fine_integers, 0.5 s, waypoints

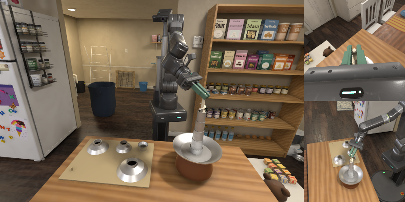R 620 -17 378, 72 47 -51, 54 -84 0, 11. Base. Camera 1148 -330 565, -92 16 -35, 16 99 3
62034,-1668,37832,-24039,-7132,-13775,1071,0,0,0

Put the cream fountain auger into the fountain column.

62044,-1703,33978,-24056,-7148,-13754,44,0,5,1
